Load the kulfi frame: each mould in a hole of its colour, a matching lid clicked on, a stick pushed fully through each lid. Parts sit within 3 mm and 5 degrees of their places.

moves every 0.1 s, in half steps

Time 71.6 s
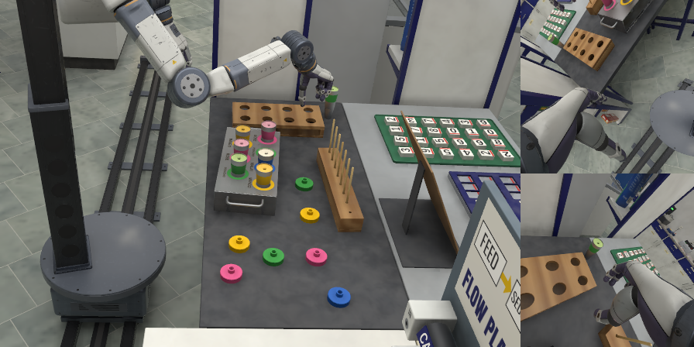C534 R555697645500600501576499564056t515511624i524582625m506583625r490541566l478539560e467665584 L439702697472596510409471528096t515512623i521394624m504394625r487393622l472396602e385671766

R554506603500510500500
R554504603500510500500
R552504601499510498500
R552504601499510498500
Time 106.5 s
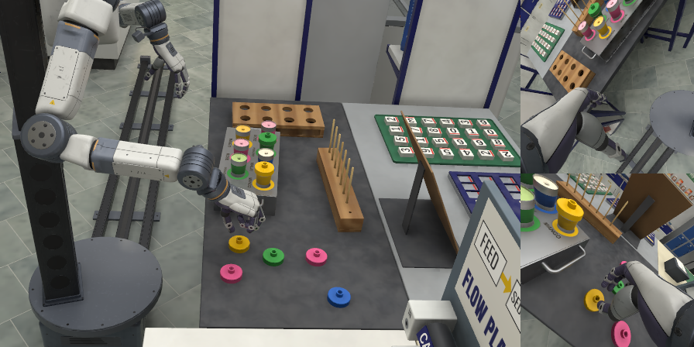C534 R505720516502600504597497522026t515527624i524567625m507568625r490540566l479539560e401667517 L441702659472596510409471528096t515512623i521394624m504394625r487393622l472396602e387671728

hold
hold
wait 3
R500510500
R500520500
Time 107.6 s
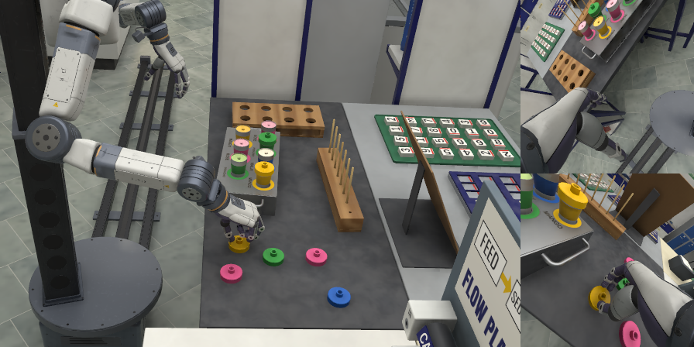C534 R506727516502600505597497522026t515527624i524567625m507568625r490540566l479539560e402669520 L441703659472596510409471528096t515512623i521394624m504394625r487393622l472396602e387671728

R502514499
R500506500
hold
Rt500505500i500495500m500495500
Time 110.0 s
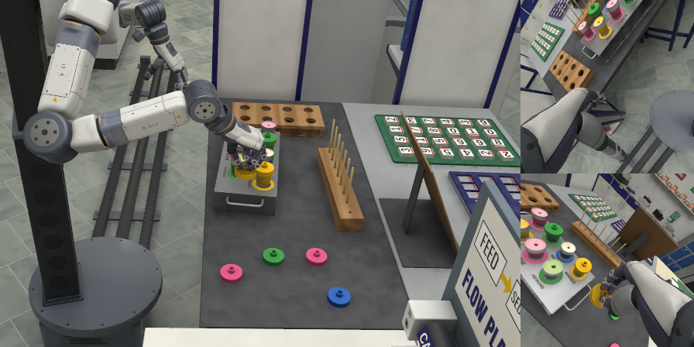C534 R505690540501600505595497531007t516538623i524560625m506559624r490542556l478542551e405663512 L441702659472596510409471528096t515512623i521394624m504394625r487393622l472396602e387671728

R498506616502486499500
R497506614502488499500
R498506616500488500500
R500506615500488500500
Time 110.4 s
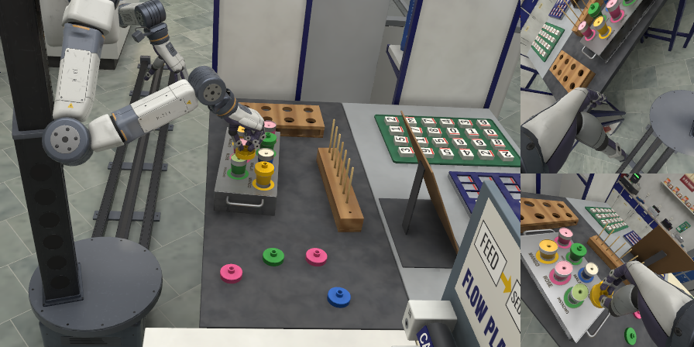C534 R505691564501600505592497539007t516538623i524560625m506559624r490542556l478542551e411667516 L440702659472596510409471528096t515512623i521394624m504394625r487393622l472396602e387671728

R500506615500486500500e548534540
R498506616502486499500
R498506618502486499500
R497506614500488500500
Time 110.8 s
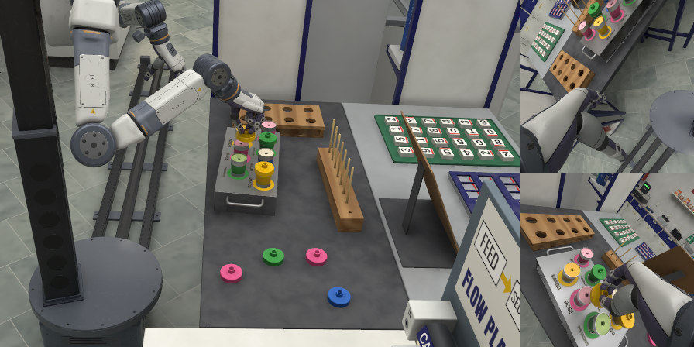C534 R505692586501600505588497547007t516538623i524560625m506559624r490542556l478542551e421674525 L441702659472596510409471528096t515512623i521394624m504394625r487393622l472396602e387671728

R499506613500488500500
R499506605500488500500
R500504582502490499500
R498504555
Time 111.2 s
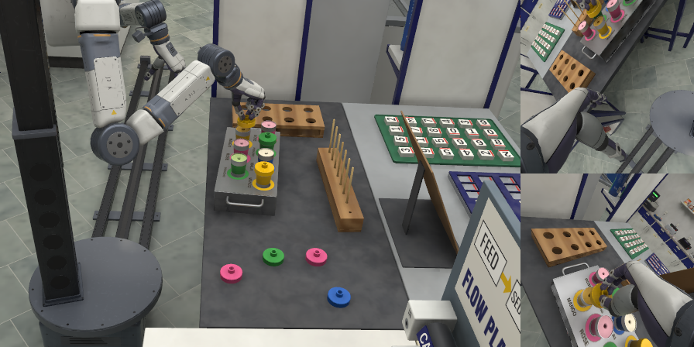C534 R505693605501600505584497553007t516538623i524560625m506559624r490542556l478542551e430679536 L441703659472596510409471528096t515512623i521394624m504394625r487393622l472396602e387671728

R497502526i499493498m500495498r500501499
hold
hold
hold
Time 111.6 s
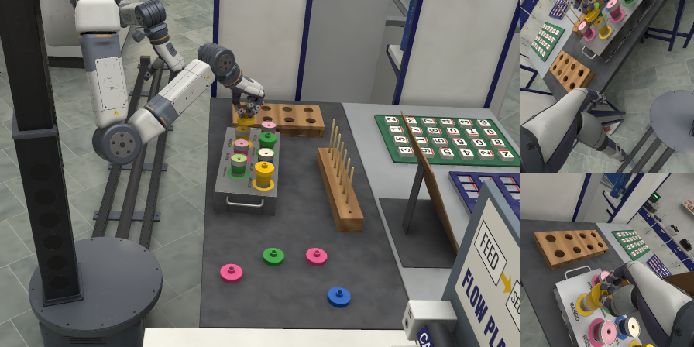C534 R504693607501600505584496554007t516538623i524560625m506559624r490543556l478542551e431680539 L441702659472596510409471528096t515512623i521394624m504394625r487393622l472396602e387671728

hold
hold
R500500500
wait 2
R496512499501498502500
R493522498503498503500
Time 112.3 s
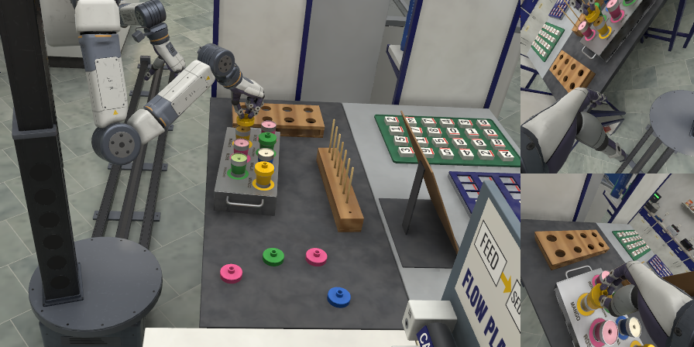C534 R504695607500600506584497554007t516538623i524560625m506559624r490543556l478542551e430680538 L441702659472596510409471528096t515512623i521394624m504394625r487393622l472396602e387671728

R493530496
R495530497
R498528499
R498528501
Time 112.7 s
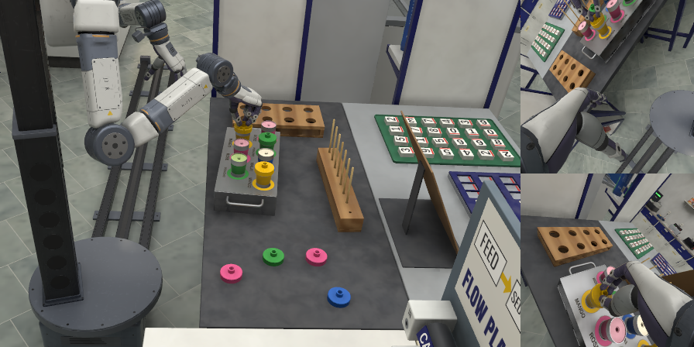C534 R503700607499600507584497554007t516538623i524560625m506559624r490543556l478542551e427680537 L441702659472596510409471528096t515512623i521394624m504394625r487393622l472396602e387671728

R500530500
R500532500
R499538498
R500544500
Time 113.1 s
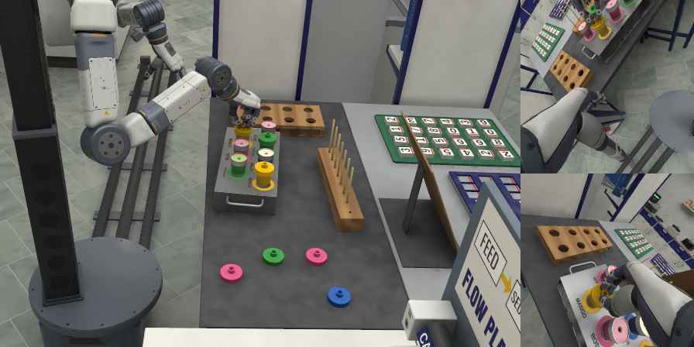C534 R503702607501600508584495554006t516538623i524560625m506559624r490543556l478542551e425680537 L440702659473596510408471528096t515512623i521394624m504394625r487393622l472396602e387671728

R500546500
R500544500
R502530499
R502514499e494506508
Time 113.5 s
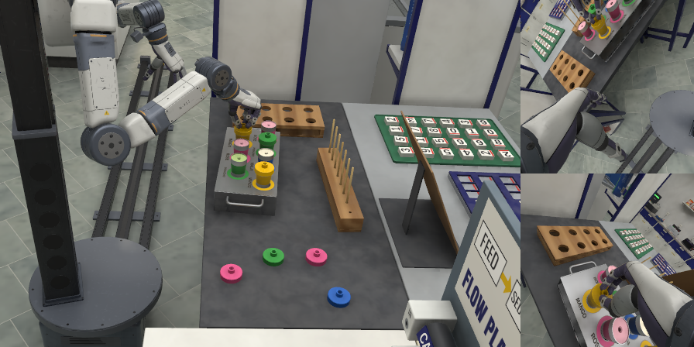C534 R503702607500600507584496554006t516538623i524560625m506559624r490543556l478542551e426680537 L440703659473596510409471528096t515512623i521394624m504394625r487393622l472396602e387671728

R502496499e499504509
R500484500e504500505
R500480500e506498500
Re504498499
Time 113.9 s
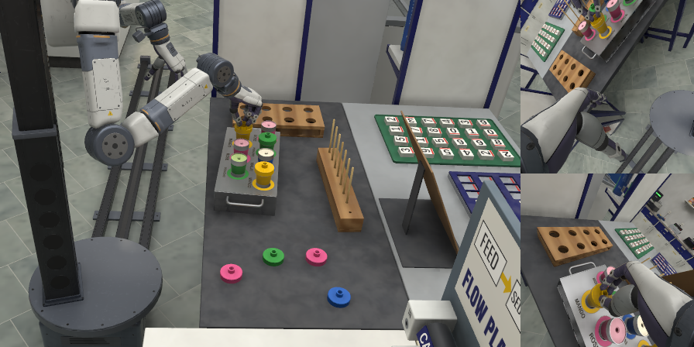C534 R503700607499600507584497554007t516537623i524560625m506559624r490543556l478542551e426681538 L441702659472596510409471528096t515512623i521394624m504394625r487393622l472396602e387671728

hold
hold
hold
R500500500
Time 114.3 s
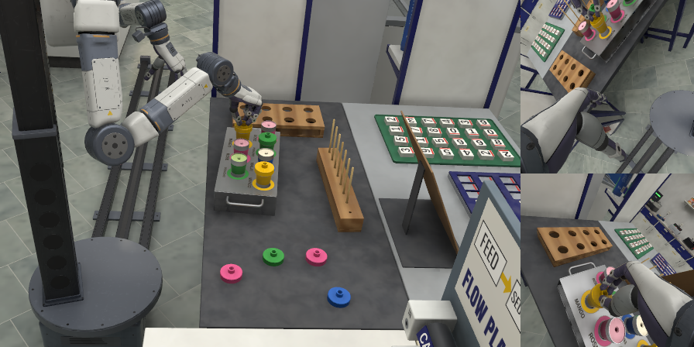C534 R503699607499600507584497554007t516537623i524560625m506559624r490543556l478542551e426681538 L441702659472596510409471528096t515512623i521394624m504394625r487393622l472396602e387671728

hold
hold
hold
R500504500
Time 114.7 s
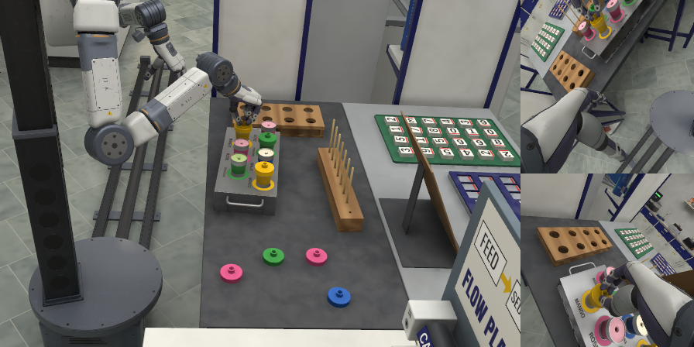C534 R503699607499600507584497554007t516537623i524560625m506559624r490543556l478542551e426681538 L441702659472596510409471528096t515512623i521394624m504394625r487393622l472396602e387671728

R500508500
R500512500
R500510500t500508498i499496499m500497499
R500508500t500503500i500498500m500499500
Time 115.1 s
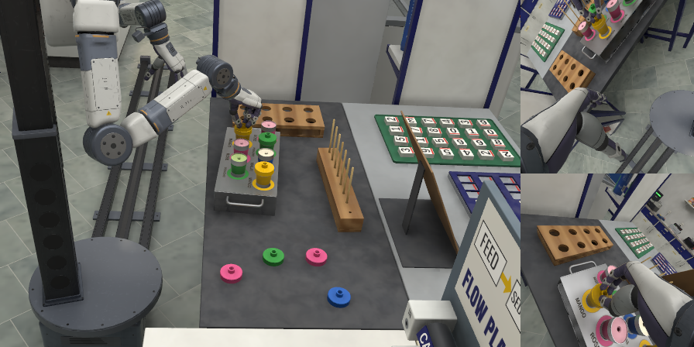C534 R503701607499600507584497554007t516537623i524560625m506559624r490543556l478542551e426681538 L441702659472596510409471528096t515512623i521394624m504394625r487393622l472396602e387671728

Rt500499500i500501500m500501500
Rt500497500i500503500m500503500
Rt500495500i500505500m500505500
Rt499491500i500507500m500508500r500498504l500498504
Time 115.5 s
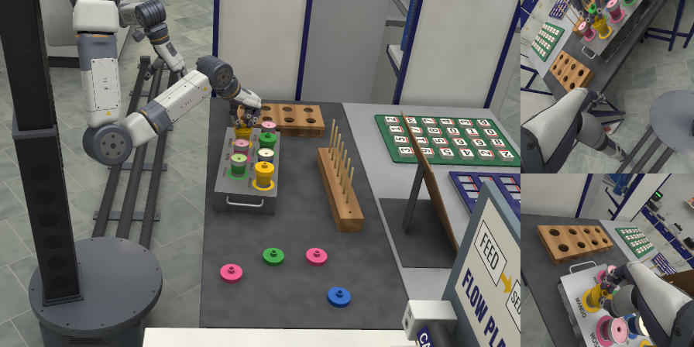C534 R503702607499600507584497554014t516534624i524564625m506563624r490543556l478542551e425681538 L441702659472596510409471528096t515512623i521394624m504394625r487393622l472396602e387671728

Rt499490501i500505500m500506501r500499503l500499503
Rt499490501r500498507l501498506
R500498500t499492500r500499504
R500484500t500494500l500500503
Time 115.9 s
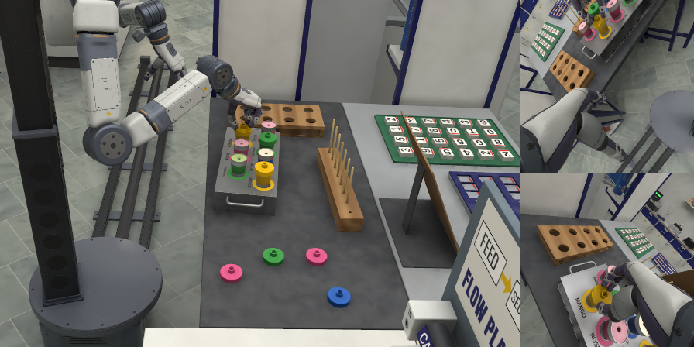C534 R503701607499600507584497554029t515523624i524568625m506568625r490540562l479539557e425681538 L441702659472596510409471528096t515512623i521394624m504394625r487393622l472396602e387671728

R501466498t500501500r500500502l500500502
R510446484500502500500t500503500r500500502l500500502
R519440465500506500500t500504500r500500502l501499502
R534456433500510500500r500500502
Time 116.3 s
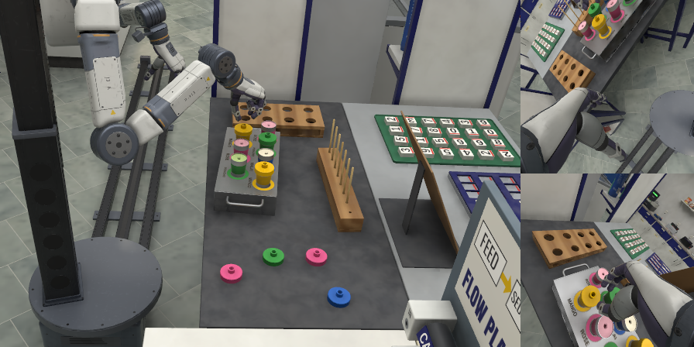C534 R505691603500600507585497552027t515525624i524568625m506568625r490540564l478539559e430679537 L441702659472596510409471528096t515512623i521394624m504394625r487393622l472396602e387671728

R545480409500514500500r500500502
R553496394498516501500
R555500391500518500500
R557500391500518500500
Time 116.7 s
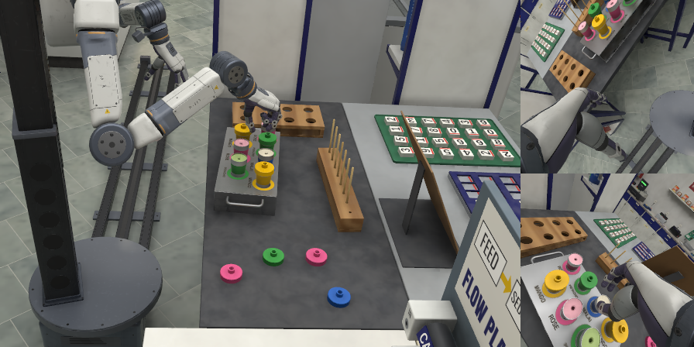C534 R516690581500600507591497542027t515526624i524568625m506568625r490540566l479539559e430675528 L441702659472596510409471528096t515512623i521394624m504394625r487393622l472396602e387671728

R553500394498516501500e501482470
R553500394498516501500
R555500393498516499500
R555498391498516499500
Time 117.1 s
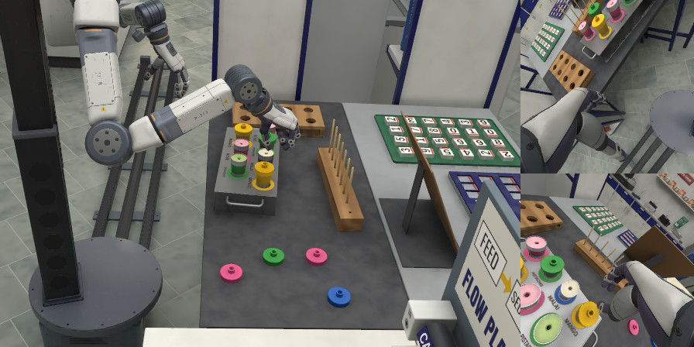C534 R527690560501600506595497532027t515526624i524568625m506568625r490540566l479539559e431671522 L441702659472596510409471528096t515512623i521394624m504394625r487393622l472396602e387671728

R553498394498516499500
R555498393500518500500
R555500393500518500500
R555498393498516499500
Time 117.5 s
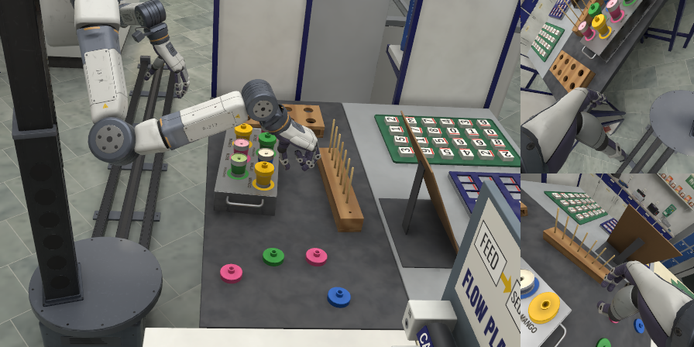C534 R537689539501600506598498521027t515526624i524568625m506568625r490540566l479539559e436666517 L441702659472596510409471528096t515512623i521394624m504394625r487393622l472396602e387671728

R553500394498516499500
R553502394498518499500
R552508396498520499500
R547528408498516499500
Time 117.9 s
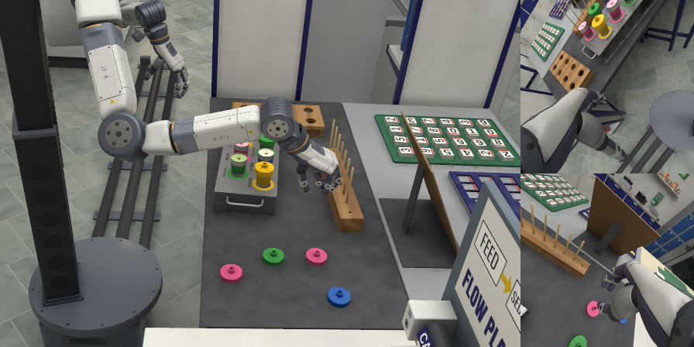C534 R548690518502600505600497509027t515526624i524568625m506568625r490540566l479539559e442661514 L441702659472596510409471528096t515512623i521394624m504394625r487393622l472396602e387671728

R539550428498510501500
R523576453500506500500
R511590476
R502598493
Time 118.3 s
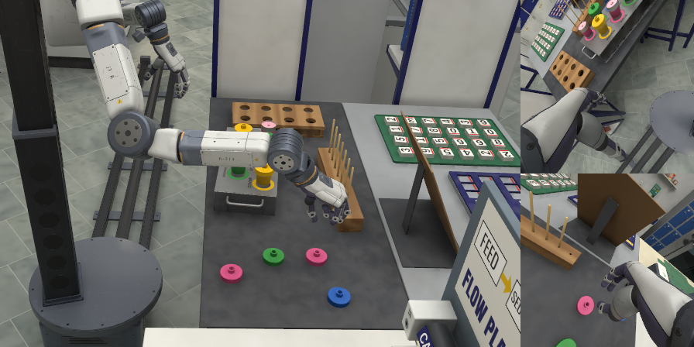C534 R552706509502600505600498505027t515526624i524568625m506568625r490540566l479539559e447661516 L441702659472596510409471528096t515512623i521394624m504394625r487393622l472396602e387671728

R500594500
R501578502
R501556502
R500528500
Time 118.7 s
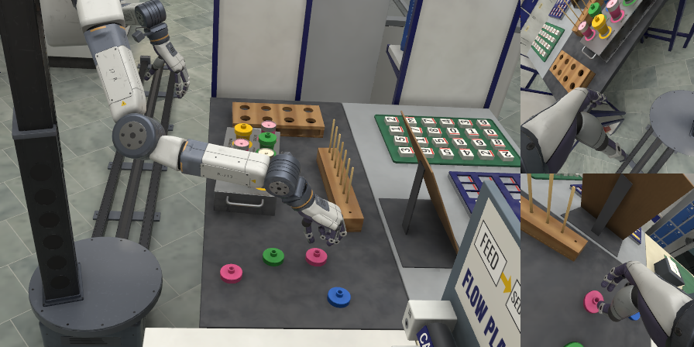C534 R552719509502600505600498505027t515526624i524568625m506568625r490540566l479539559e448665521 L441702659472596510409471528096t515512623i521394624m504394625r487393622l472396602e387671728

hold
hold
hold
hold
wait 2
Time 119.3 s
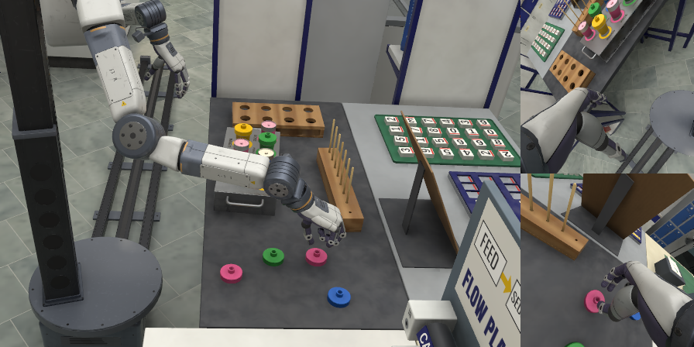C534 R552720509502600505600497505027t515526624i524568625m506568625r490540566l479539559e448665521 L441702659472596510409471528096t515512623i521394624m504394625r487393622l472396602e387671728

R500508500
R499518498
R499530498
R499536498
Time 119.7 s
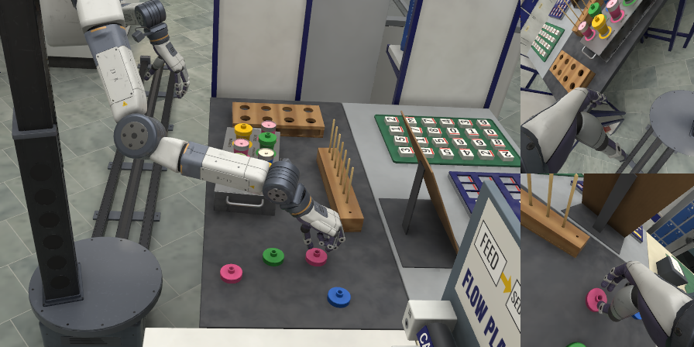C534 R552724509502600504600497505027t515526624i524568625m506568625r490540566l479539559e448665522 L441702659472596510409471528096t515512623i521394624m504394625r487393622l472396602e387671728

R500534500498500499500
R498526501
R498514499
R499506498
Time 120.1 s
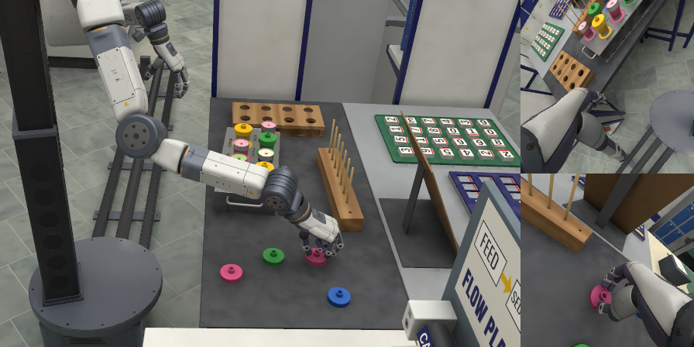C534 R552728509503600503600497505026t515527624i524568625m506568625r490540566l479539559e449666524 L440702659472596510409471528096t515512623i521394624m504394625r487393622l472396602e387671728

hold
Rt500504500i499494500m500494500
Rt500502500i499498500m500499500
Rt500506499i499497499m500497499r500500499l500500499
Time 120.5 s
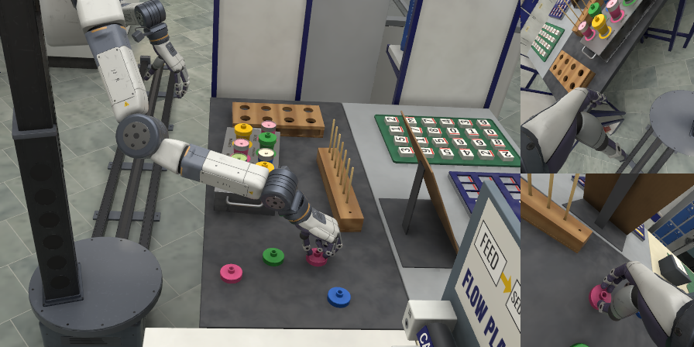C534 R552728509503600503600497505022t515528624i523564625m506565625r490540566l479539559e449666524 L440702659472596510409471528096t515512623i521394624m504394625r487393622l472396602e387671728

Rt501512498i499496499m500495498r500500497l501500498
Rt501515496i499494498m500493497l501500497
Rm500495498r500500497
R500500500i500495499m500496499r500500497l501500497
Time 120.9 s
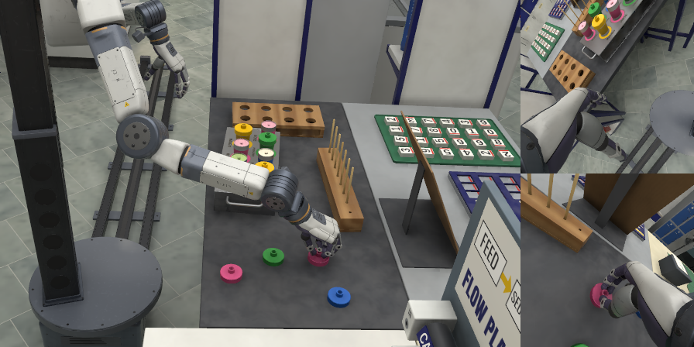C534 R552728509503600503600497505009t516537622i523562624m506561623r490540563l479539557e449666524 L441703659472596510409471528096t515512623i521394624m504394625r487393622l472396602e387671728

R500486500
R500466500r500500497l500500498
R499440502t500505499r500500497l500500498
R497422509t500503500i500497500m500498500l500500498e485494484
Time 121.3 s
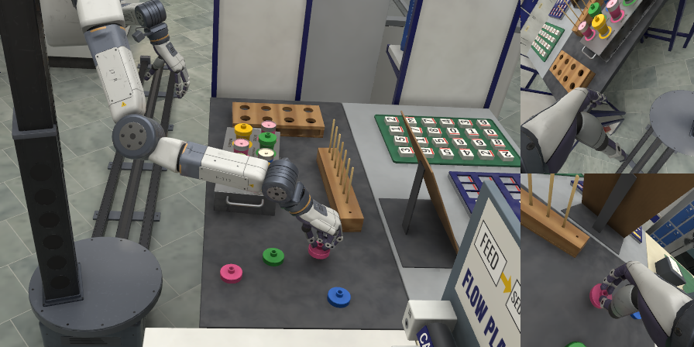C534 R552720509503600503600497505009t516536623i523561625m506560624r490540559l479539554e447665522 L441702659472596510409471528096t515512623i521394624m504394625r487393622l472396602e387671728

R493416525r500501497l500501498
R488420541t501505499m500497500
R483434566501494502500t501507498i499496499m500496499l500501499
R478448584501490502500t501509497i499495498m500496498r500501499l500501499
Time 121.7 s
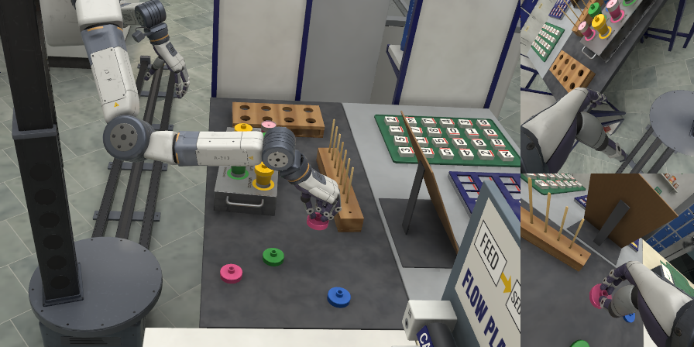C534 R549705519503600503600497508009t516536623i524560625m506559625r490541557l479540552e443665519 L441702659472596510409471528096t515512623i521394624m504394625r487393622l472396602e387671728

R472464601501488502500t501510497m500496498l500501499
R469472606502488499500i499495498r500501499l500501499
R470476607502488499500t502510497i499494498m500495498r499501499l500501499
R470476607500490500500
